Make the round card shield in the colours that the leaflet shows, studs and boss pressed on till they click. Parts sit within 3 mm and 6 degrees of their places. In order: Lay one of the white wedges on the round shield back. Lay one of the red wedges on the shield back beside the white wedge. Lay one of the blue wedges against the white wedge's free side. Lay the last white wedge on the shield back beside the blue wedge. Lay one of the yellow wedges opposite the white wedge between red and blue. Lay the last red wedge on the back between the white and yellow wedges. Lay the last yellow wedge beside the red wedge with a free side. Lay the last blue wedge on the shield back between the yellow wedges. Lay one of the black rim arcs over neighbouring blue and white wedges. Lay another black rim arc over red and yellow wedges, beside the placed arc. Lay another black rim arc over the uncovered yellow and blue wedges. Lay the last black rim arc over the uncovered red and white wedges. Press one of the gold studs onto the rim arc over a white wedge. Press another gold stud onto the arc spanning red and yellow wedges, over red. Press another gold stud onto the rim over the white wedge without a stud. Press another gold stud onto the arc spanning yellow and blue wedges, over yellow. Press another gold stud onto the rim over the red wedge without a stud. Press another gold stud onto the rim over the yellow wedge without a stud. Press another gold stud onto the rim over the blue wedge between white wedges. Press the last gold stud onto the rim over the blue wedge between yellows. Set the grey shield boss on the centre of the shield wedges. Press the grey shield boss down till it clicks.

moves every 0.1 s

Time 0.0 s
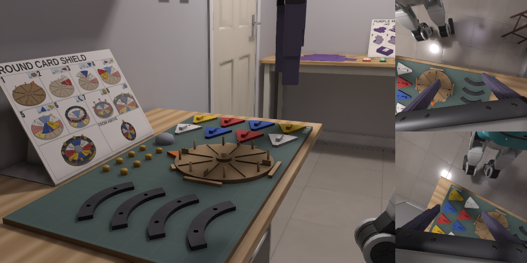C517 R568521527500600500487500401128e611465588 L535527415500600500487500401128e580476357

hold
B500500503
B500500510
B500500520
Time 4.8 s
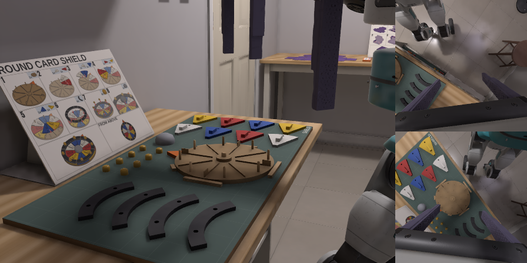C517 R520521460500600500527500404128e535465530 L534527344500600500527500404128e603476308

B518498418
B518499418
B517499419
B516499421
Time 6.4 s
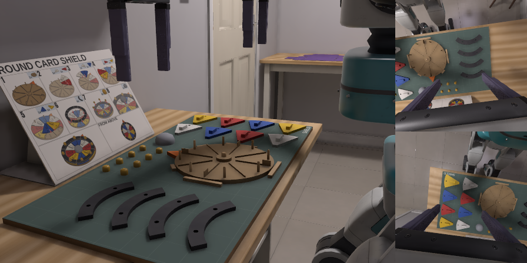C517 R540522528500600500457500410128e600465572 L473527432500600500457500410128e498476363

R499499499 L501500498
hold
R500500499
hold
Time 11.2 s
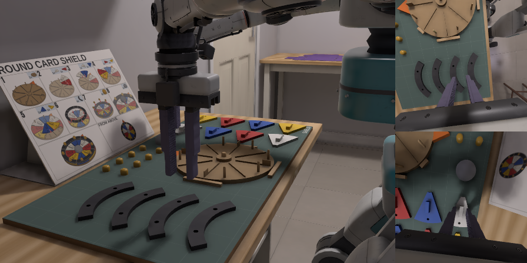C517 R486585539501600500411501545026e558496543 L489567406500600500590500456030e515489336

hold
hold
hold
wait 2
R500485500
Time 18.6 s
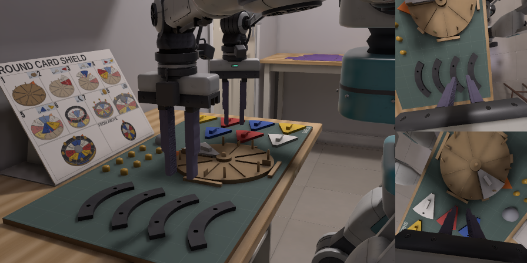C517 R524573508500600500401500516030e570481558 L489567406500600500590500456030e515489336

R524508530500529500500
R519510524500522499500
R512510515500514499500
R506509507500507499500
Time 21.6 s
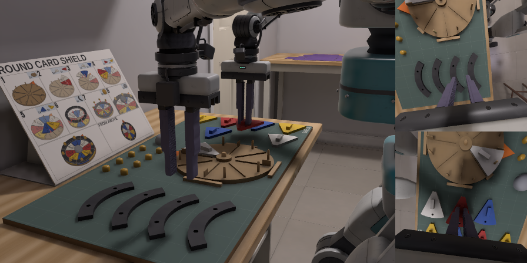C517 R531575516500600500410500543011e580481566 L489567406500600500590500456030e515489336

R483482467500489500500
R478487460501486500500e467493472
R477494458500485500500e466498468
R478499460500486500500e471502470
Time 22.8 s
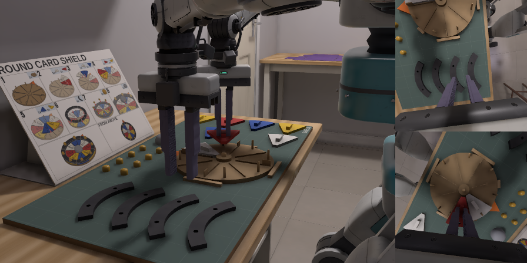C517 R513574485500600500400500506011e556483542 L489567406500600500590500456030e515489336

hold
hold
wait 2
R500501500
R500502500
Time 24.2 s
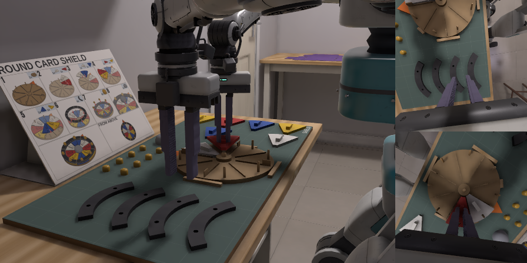C517 R513578485500600500400500506011e556485542 L489567406500600500590500456030e515489336

R500505500
R500505500
R500505500
R500505500
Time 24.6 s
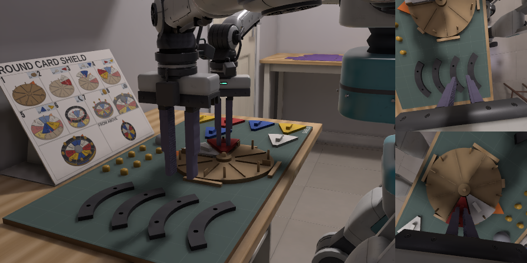C517 R513581485500600500400500506011e556487542 L489567406500600500590500456030e515489336

R500505500
R500505500
hold
R500501500
hold
hold
R500501500500500500512
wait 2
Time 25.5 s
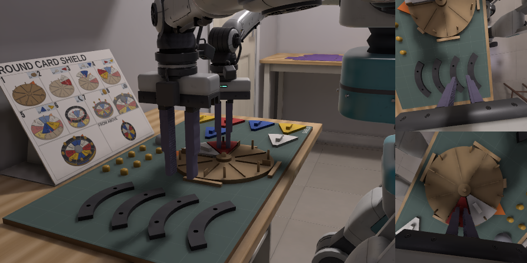C517 R513582485500600500400500506011e556488541 L489567406500600500590500456030e515489336

hold
hold
hold
hold
hold
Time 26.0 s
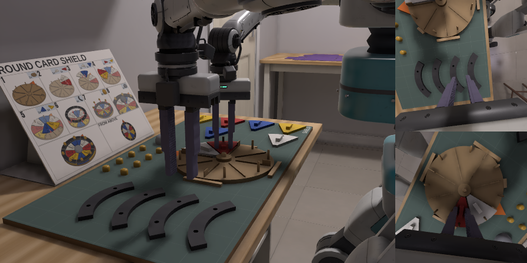C517 R513583485500600500400500506023e556488541 L489567406500600500590500456030e515489336

R500489500
R500479501500501500507
R499478508500503501500
R498483518500504500500
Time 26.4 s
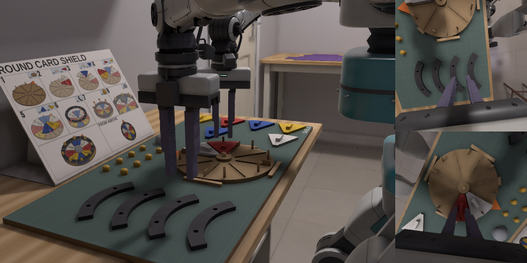C517 R513575488499600500400499509023e557484543 L489567406500600500590500456030e515489336

R495488532500508500500
R494492544500512500500
R494496551500513499500
R493500551500513499500
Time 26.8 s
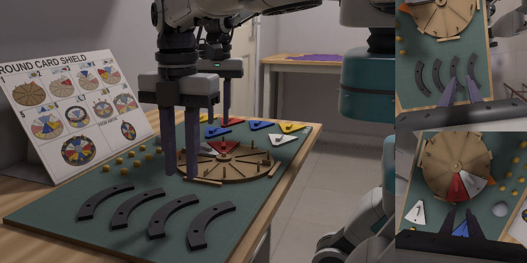C517 R511572507500600500403500526030e565482553 L489567406500600500590500456030e515489336

R494504548500513500500e516500517
R495507543500512500500
R495508536501510500500
R497510527501507500500
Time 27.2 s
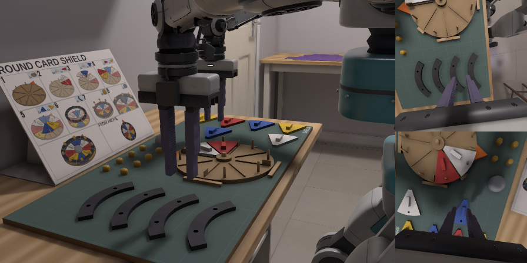C517 R509575525500600500409500542030e571483559 L489567406500600500590500456030e515489336

R498510516500504500500
R499509507500502500500
R499505503
hold
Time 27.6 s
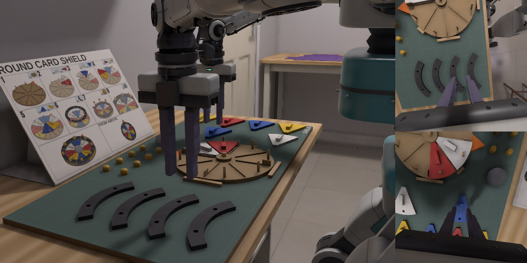C517 R509578528500600500410500544030e572485560 L489567406500600500590500456030e515489336

R500500500
hold
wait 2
R500506499
R499511499
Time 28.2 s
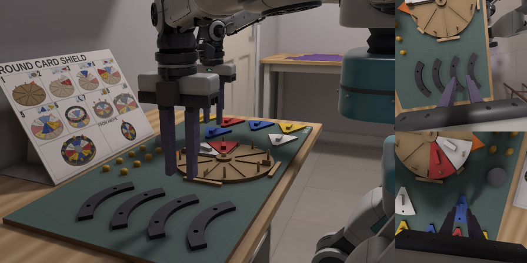C517 R509579528500600500410500544030e572486560 L489567406500600500590500456030e515489336

R499513499
R500511499
R501509499
R500506500
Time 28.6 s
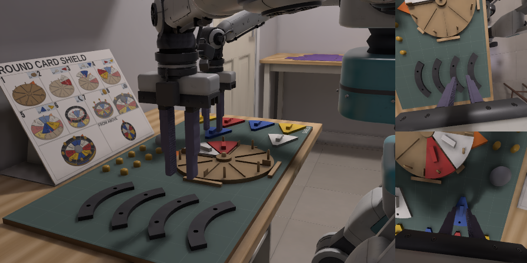C517 R509583528500600500410500544030e571488559 L489567406500600500590500456030e515489336

R500504500
hold
hold
R500500500500500500479
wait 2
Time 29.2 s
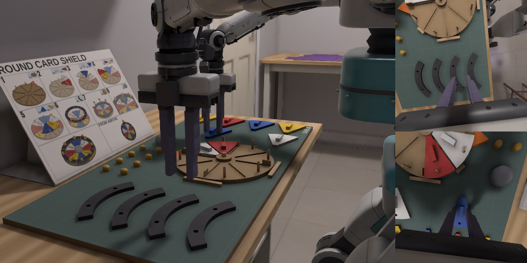C517 R509585528500600500410500544030e571489559 L489567406500600500590500456030e515489336

hold
hold
hold
hold
hold
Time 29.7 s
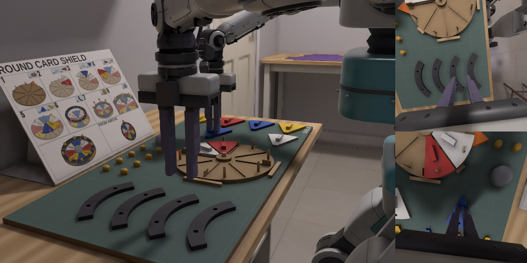C517 R509585527500600500410500544011e571489559 L489567406500600500590500456030e515489336

R500485500500500500497
R499472500500499500500
R499473496500495500500
R499481489500490500500
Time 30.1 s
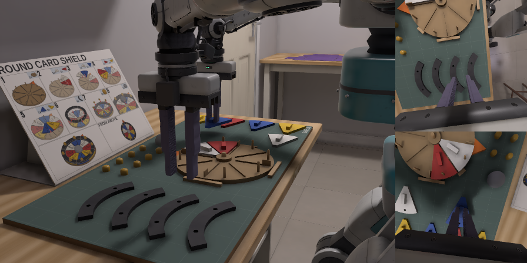C517 R508575526500600500408500540011e572485560 L489567406500600500590500456030e515489336

R495485477500478500500
R493487466500468500500
R493490462500464500500e482493481
R493493462500463500500
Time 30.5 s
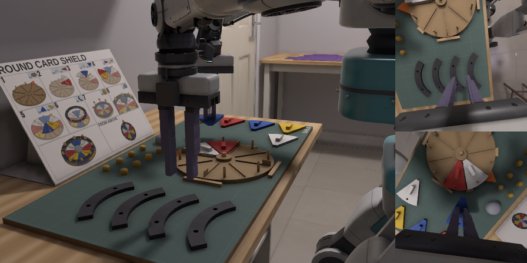C517 R505570512500600500400500493011e566482554 L489567406500600500590500456030e515489336

R493496463500463500500
R493497462500463500500
R493499462500463500500
R492500462500462500500
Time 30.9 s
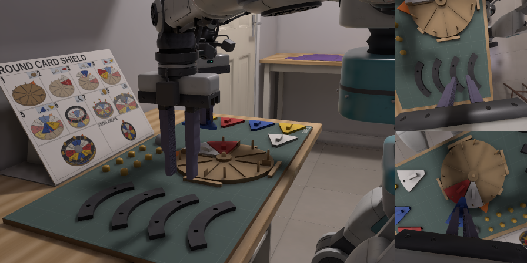C517 R502569495500600500420500440011e558483544 L489567406500600500590500456030e515489336

R492501462500462500500
R493502462500463500500
R493503464499465500500
R494505467499467500500
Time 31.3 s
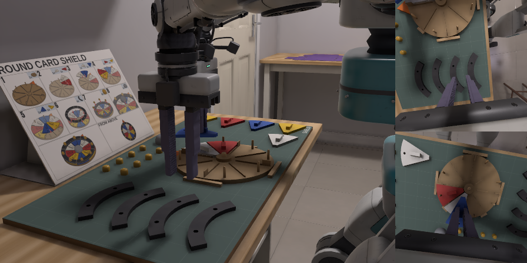C517 R498570479500600500463500407011e551486532 L489567406500600500590500456030e515489336

R495507472500472501500
R496507478500478501500
R497507486500486500500
R498508492500492500500
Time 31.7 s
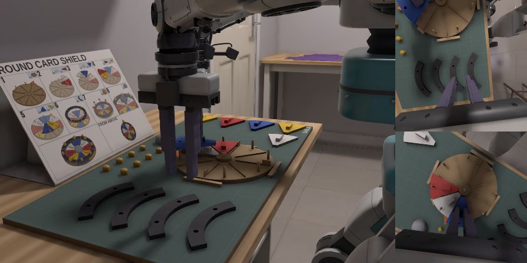C517 R497573471500600500492500400011e547489524 L489567406500600500590500456030e515489336

R499505497
hold
hold
R500500500
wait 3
R500501500
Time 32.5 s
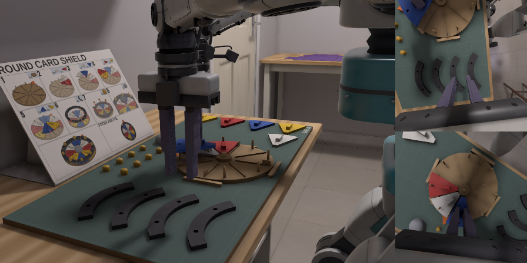C517 R496574470500600500493500400011e547489523 L489567406500600500590500456030e515489336

R500502499
R500503499
R500504500
R500505500
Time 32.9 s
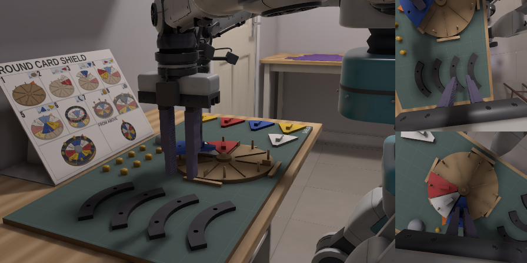C517 R496576470500600500493500400011e547490522 L489567406500600500590500456030e515489336

R500505500
R500505500
R500505500
R500505500
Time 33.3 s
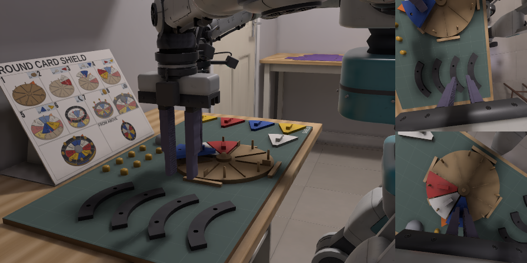C517 R496578470500600500493500400011e547491522 L489567406500600500590500456030e515489336

R500505500
R500505500
R500505500
R499505500
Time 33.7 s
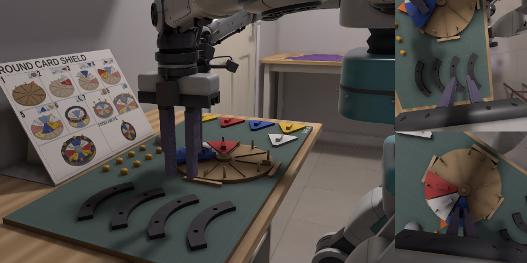C517 R496580470500600500493500400011e547493522 L489567406500600500590500456030e515489336

R500504500
R500504500
R500505500
R500504500
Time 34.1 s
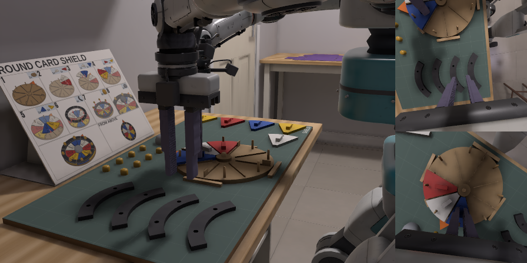C517 R496582470500600500493500400011e547494521 L489567406500600500590500456030e515489336

R500502500
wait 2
R500501500500499500512
hold
R500501500500500500500
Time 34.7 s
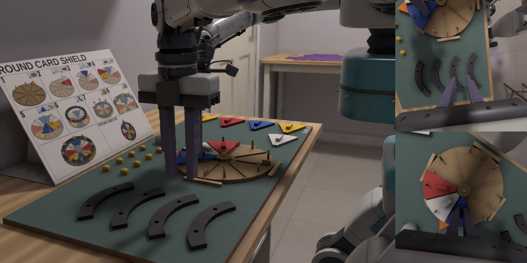C517 R496582470500600500494500400011e547494521 L489567406500600500590500456030e515489336

hold
hold
hold
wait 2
R500489500
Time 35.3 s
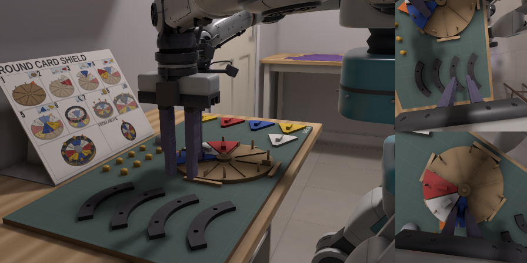C517 R496582470500600500494500400023e547494521 L489567406500600500590500456030e515489336

R500478502500501500500 L501500501
R502474510500505500500 L504500506
R505475520500509500507 L508501513501500500500
R509479534500516500500 L514502524
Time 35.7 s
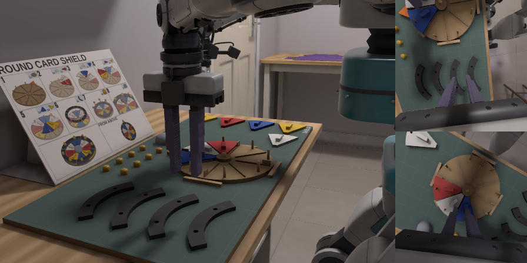C517 R498571476499600500484500401027e549488527 L492567410500600501590500456030e514489337

R511482546500522500500e517483540 L521502534501500500500
R512486552500524499500e521485541 L526502542502500499500
R513490553500525499500e524487539 L528503546
R514493553500526499500e526492537 L529503547502500499500e474505540
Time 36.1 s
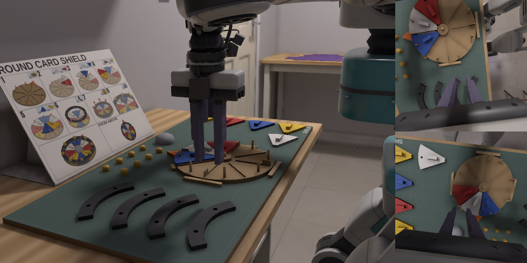C517 R504566499499600500448500414030e558481545 L504569428501600502590500456030e504491350

R513493553500526499500e528494535 L529502547e475502545
R513494553500525500500e530495533 L529502547502500500500
R513496554500525500500e529497529 L529503547
R513497554500525499500e530497526 L529503547502500499500
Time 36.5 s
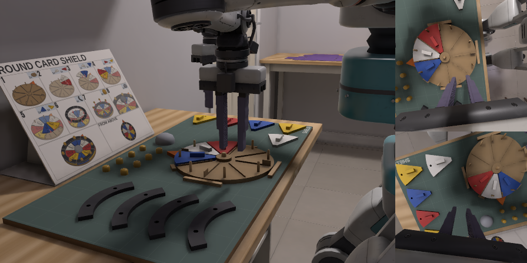C517 R510563522499600499419499441030e572479559 L517570449502600504590500456030e494493372

R513498554501525499500 L529504547
R513498553501526499500 L529504546
R513498553500526500500 L529503547502500499500
R514500554500525500500 L529504547
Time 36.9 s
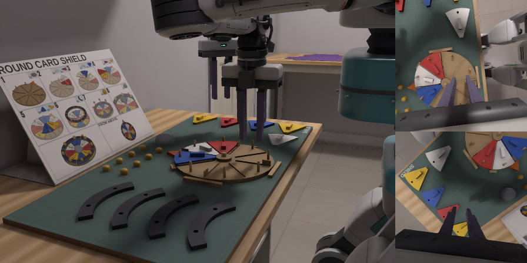C517 R517562546499600499403499476030e585479568 L530572469503600506590500456030e492497397

R513501554501525500500 L529504547
R513502554501525499500e522500510 L529504547
R513502553500525500500e518500508 L529505546502500500500
R512503551500525500500 L527506544
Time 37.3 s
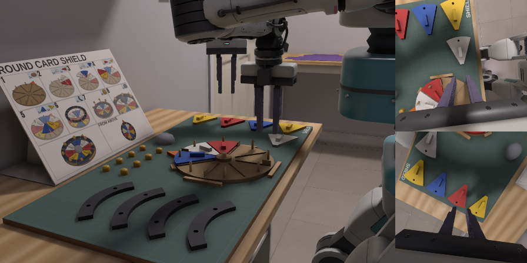C517 R523563569500600499401500515030e595480573 L544574489503600506590500456030e498500421

R512505549501523500500 L525506542
R510506541501519500500 L522506536
R508506532501516500500 L518507528502500499500
R505506521500510500500 L511506518
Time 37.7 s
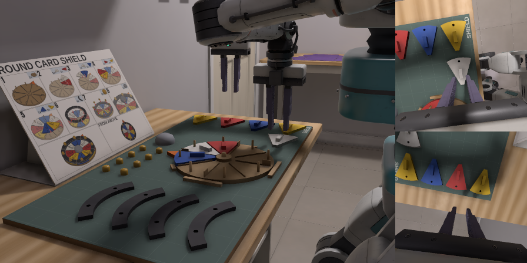C517 R527566586500600500409500542030e600482575 L553577504504600507590500456030e507503436

R503506512500506500500 L506505511501500500500
R501504506 L502504505
hold
L499500500
